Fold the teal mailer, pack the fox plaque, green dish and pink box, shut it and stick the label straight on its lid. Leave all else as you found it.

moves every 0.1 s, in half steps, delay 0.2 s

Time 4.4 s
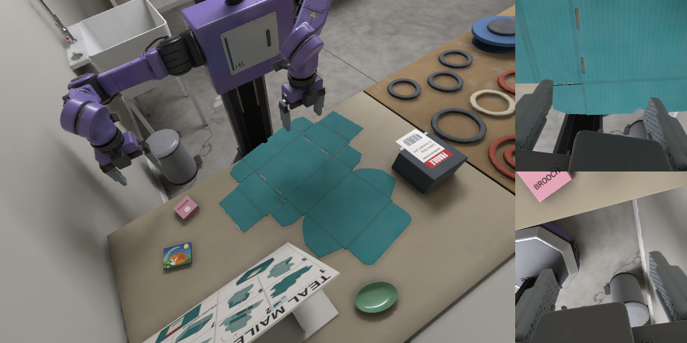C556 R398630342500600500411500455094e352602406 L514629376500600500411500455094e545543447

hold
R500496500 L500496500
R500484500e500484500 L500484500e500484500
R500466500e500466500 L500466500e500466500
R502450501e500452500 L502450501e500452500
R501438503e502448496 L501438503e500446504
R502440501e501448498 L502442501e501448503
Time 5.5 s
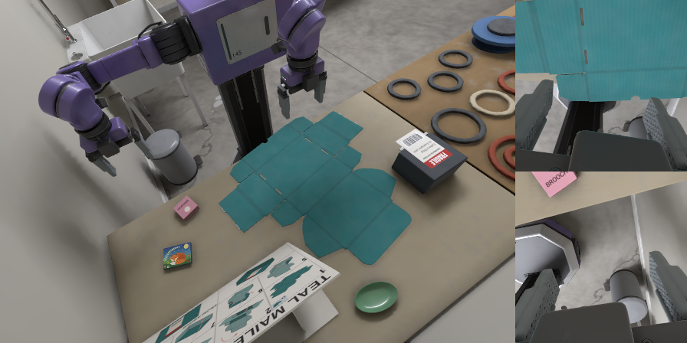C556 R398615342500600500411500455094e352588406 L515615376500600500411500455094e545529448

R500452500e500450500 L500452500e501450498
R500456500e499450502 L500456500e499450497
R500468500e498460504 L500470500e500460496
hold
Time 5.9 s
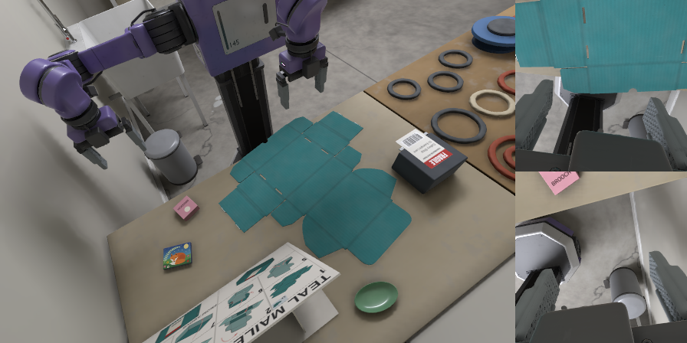C556 R398607342500600500411500455094e352579406 L515606376500600500411500455094e545520448

hold
hold
L500498500
hold
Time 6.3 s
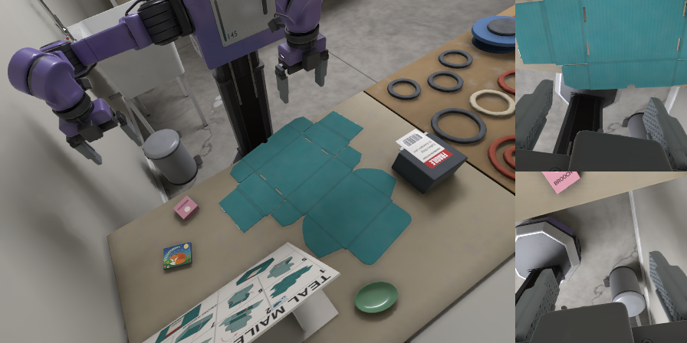C556 R398604342500600500411500455094e352576406 L515603376500600500411500455094e545517447

hold
hold
L499502502502502501500
L494508503504504502500e515512490
L489516508507508504500e530524482
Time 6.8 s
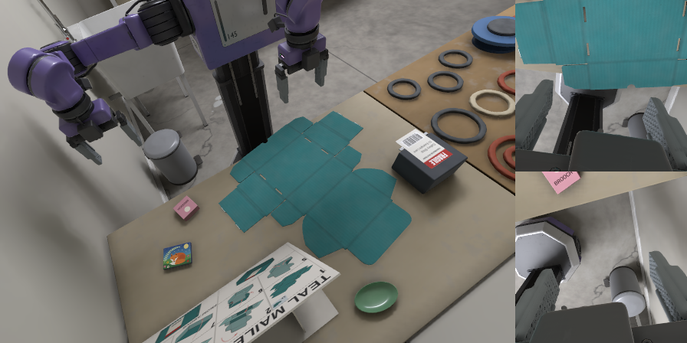C556 R398604342500600500411500455094e352576406 L514603376500600500411500455094e545517447

L484524509509512505500e544538474
L484528509509516505500e554552468
L485530508508516506500e565566464
L490530502506516510500e574580465
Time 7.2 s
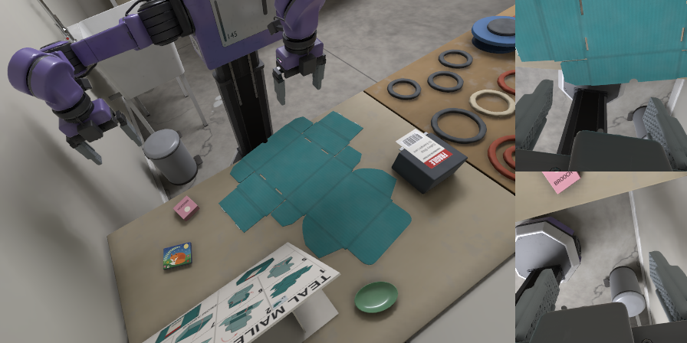C556 R398604342500600500411500455094e352576406 L512607377498600505408500462094e552523443

L501532494503512511500e577596466
L517532484502508510500e580610473
L535536478498500508500e578622481
L555538470494492506500e574626492
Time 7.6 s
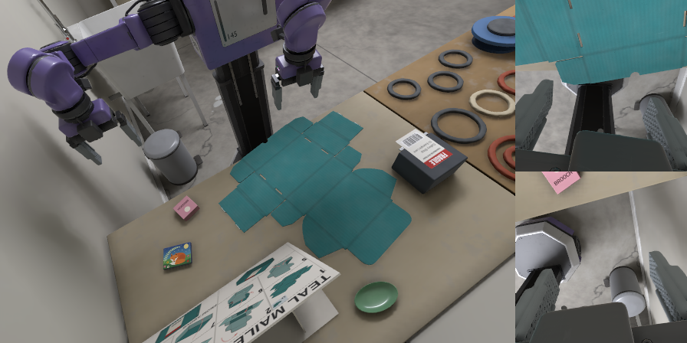C556 R398604342500600500411500455094e352576406 L511613376493599508405495469094e565539437

L576546468492484502500e570630506
L594550469491478500500e563628518
L611558475493472496500e556620530
Re503502499 L620562483495468493500e548612537
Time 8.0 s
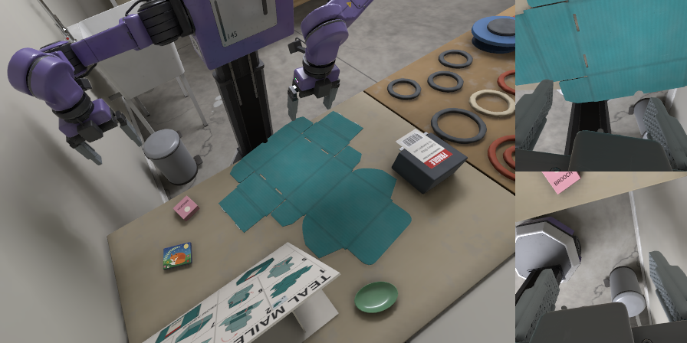C556 R398604342500600500411500455094e352576406 L523620371490599504408492462094e578562437

L622564493497468489500e537598540
L617560502498468487500e531586544
L604554508499472488500e521568536
L586544512501476489500e516554534
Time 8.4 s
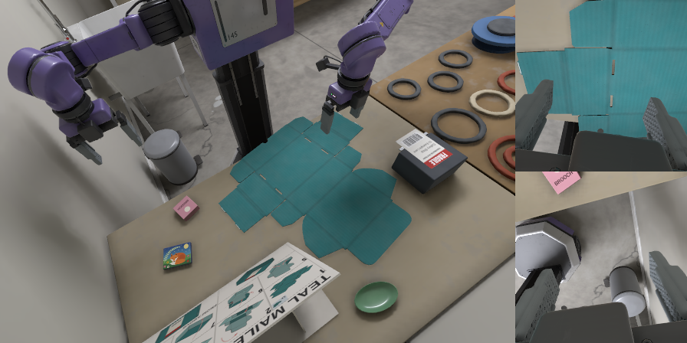C556 R398604342500600500411500455094e352576406 L545631369494600500416495445094e586580444

L562530511500484491500e510536524
L535518507501492494500
hold
hold
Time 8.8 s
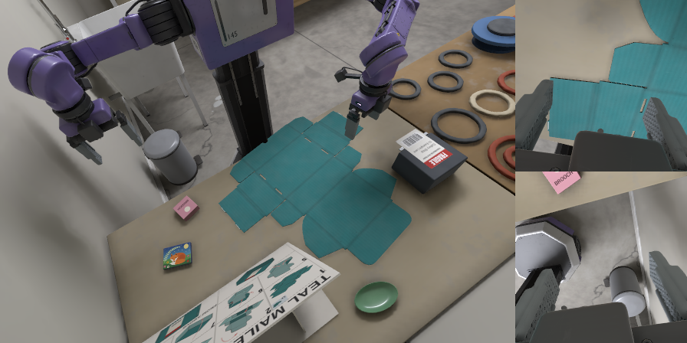C556 R398604342500600500411500455094e352576406 L558638371500600500423500436094e588588449

L499500502500500500500
hold
hold
hold
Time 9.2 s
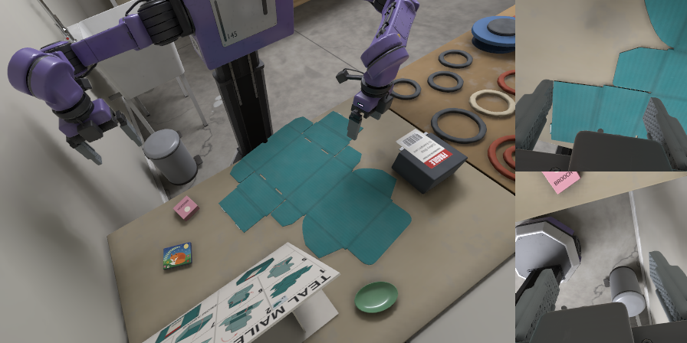C556 R398604342500600500411500455094e352576406 L558638371500600500424500436094e588588449

R501500498499496502500
R502502492496490503500
R504502484494480503500
R508504477489468503500
R512504470486458506500
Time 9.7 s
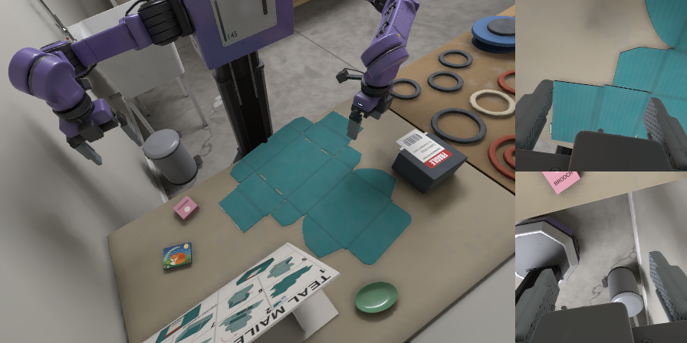C556 R398604341499600499412499452094e352576405 L558638371500600500424500436094e588588449

R518504462482446508500
R525504454481436510500
R531504446477426513500
R539504439474416515500
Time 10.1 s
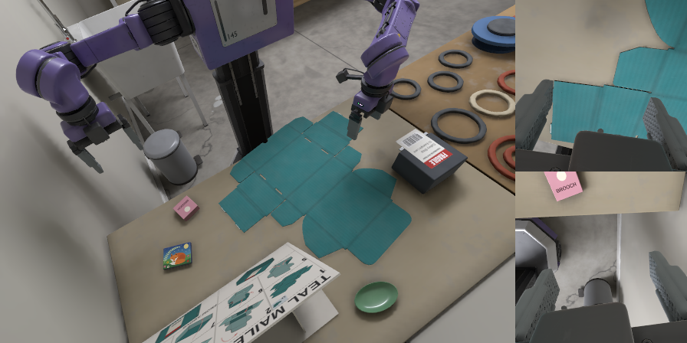C556 R400605335497599489429490430094e353575403 L558638371500600500424500436094e588588449

R551502434471406521500
R565500430467398523500
R580498427463390526500
R594494423457386529500
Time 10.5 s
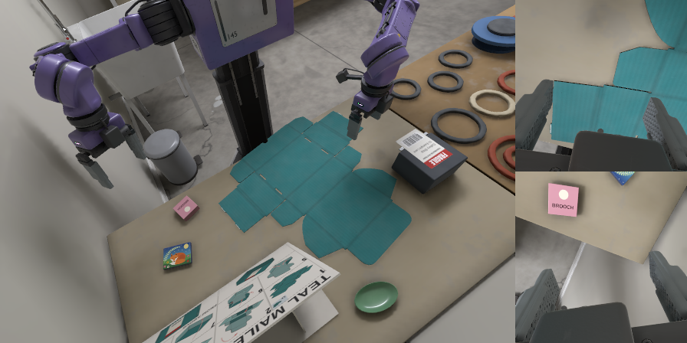C556 R408606324497596472476472407094e355574399 L558638371500600500424500436094e588588449

R604488420452388531500
R616478415443396531500e525496461 Le499500502
R625466411435406529500e528500456
R637454410429418523500e534504454
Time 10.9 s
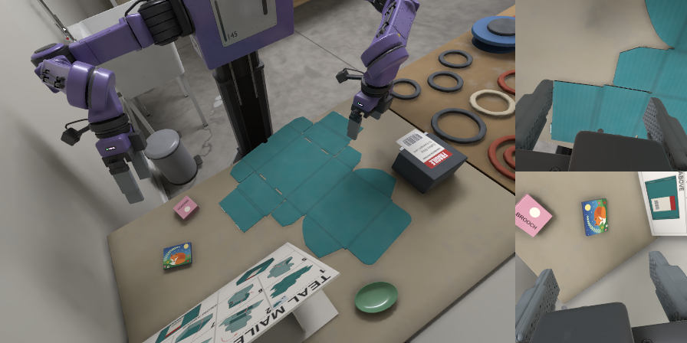C556 R425604310508586449544451425094e359572392 L558638371500600500424500436094e588588449

R648442418423424517500e537506452
R661432432421428512500e544506451
R673430457420426509500e546510452 L500500500
R681432484418424508500e551514452
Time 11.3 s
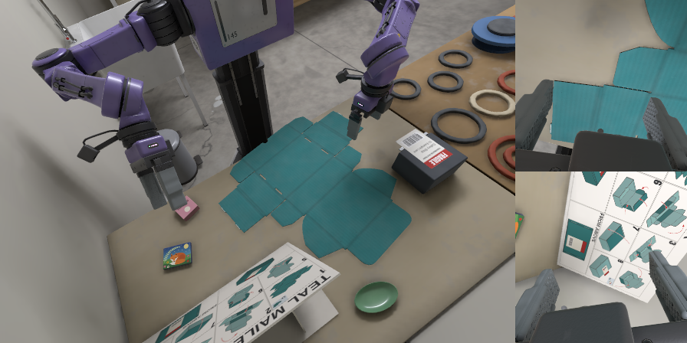C556 R449596295529560426578440482094e367572383 L558638371500600500424500436094e588588449

R680440508418424508500e553520456 Le500500500
R667454524419426507500
R645470535421428508500
R620490544424430511500
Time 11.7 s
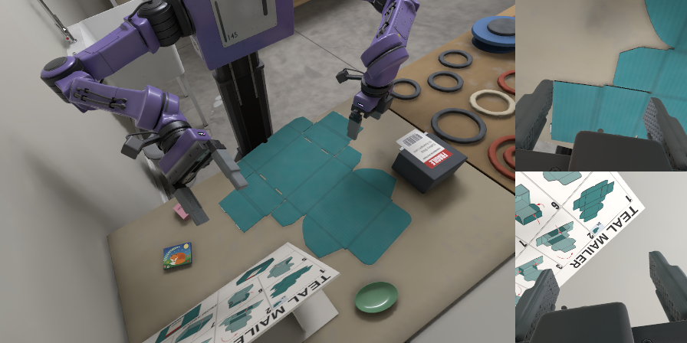C556 R481585292562526426575452546094e376575375 L558638371500600500424500436094e588588449

R600506558425430517500
R585520575428428520500e535522482
R573534592429426527500e537522481
R562550599425426534500e539524482
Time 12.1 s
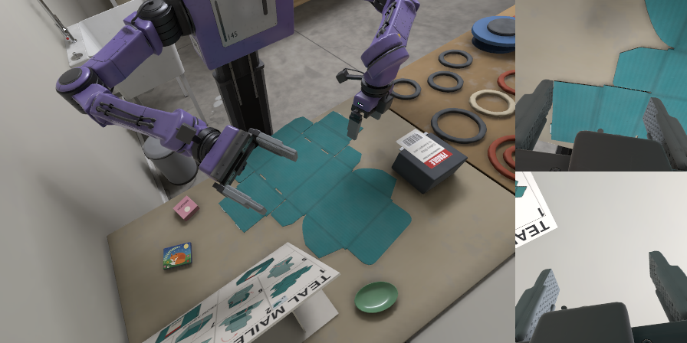C556 R502583300588503453547490588094e384580370 L558638371500600500424500436094e588588449

R553564601417424540500e543522482
R541576592409424542500e549516481
R527586580403424545500e553516481 L500500500
R513596561402426547500e558514481
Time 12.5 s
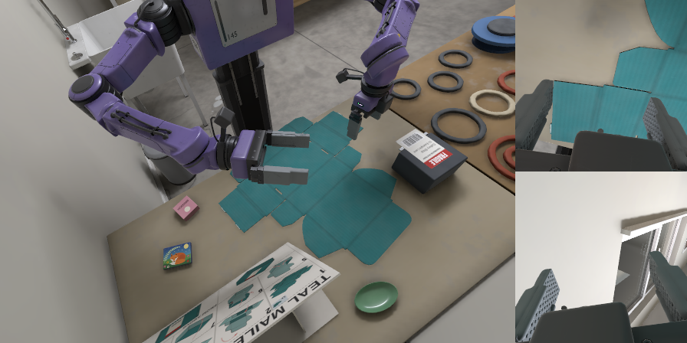C556 R513592317599510495500540591094e391583367 L558638371500600500424500436094e588588449

R496604541406428549500e560512482
R480608521414430551500e558510486
R464606503421434553500e554508488
R455598487429438553500e553506490
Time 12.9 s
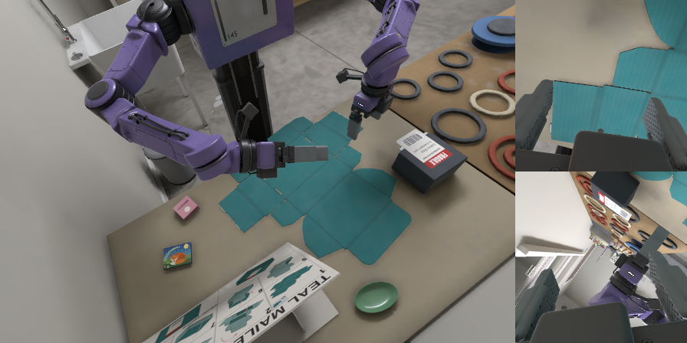C556 R515609328587544523450576543094e401586364 L558638371500600500424500436094e588588449

R445588475436442552500e550504491
R441576466445448552500e546508495
R438564460452452551500e545508497
R437550457457458550500e540506497
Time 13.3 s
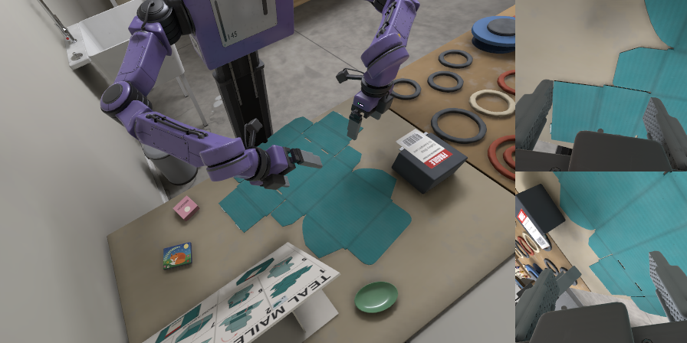C556 R507627325557578524422561486094e410587363 L558638371500600500424500436094e588588449

R440538456464462546500e534504500
R444526461470466543500e532502499
R449518464475472539500e527504501
R456510467480476533500e521504502
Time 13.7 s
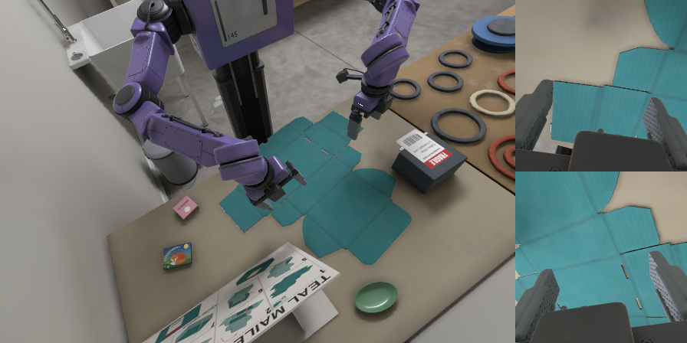C556 R496636317526596512417529452094e417588363 L558638371500600500424500436094e588588449

R464506474485482528500e520502501
R470504479489486521500e513502500
R480502487491490516500e509500500
R489500492495494509500e506502501
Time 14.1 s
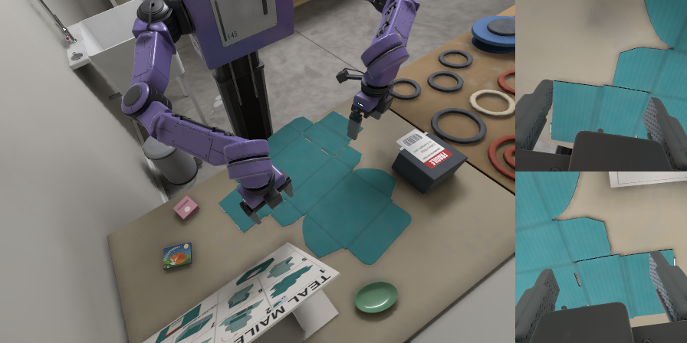C556 R488638312506600503422506438094e420589363 L558638371500600500424500436094e588588449

hold
hold
hold
R500518500500500500475 L498518499500500500475
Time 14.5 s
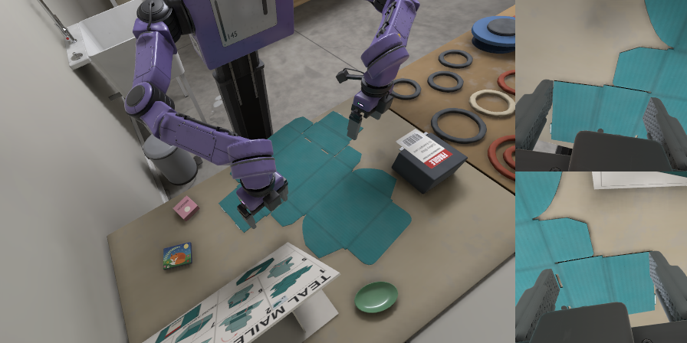C556 R486638310500600500424500435094e421589363 L558638371500600500424500436094e588588449

R500538500500500500460 L498536499500500500460
R500552500500500500461 L499550497500500500467e493528501
R501554498500500500465 L499552497500500500466e493528501
R501552498 L499554497e492530502
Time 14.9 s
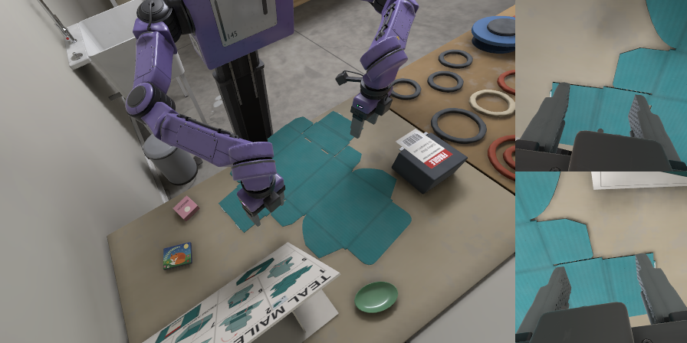C556 R486642310500600500424500435045e421591363 L558642371500600500424500436044e587590449

R502552501500500500481 L499552497498500499481e492528502
R502550501 L498552499
R501550503 L498550499
R502546501 L497546496
